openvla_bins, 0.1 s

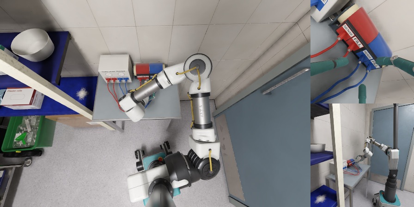R -51 -120 905, 17 -57 80, 90 -24 -36, 59, tips 0 -36 200, 31 18 200, -31 18 200. Base. Camera 945, 0 -36 -93

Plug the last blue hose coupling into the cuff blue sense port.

128 129 128 128 128 129 87 128 128 128 128 128 128 128 128 128 128 128 128
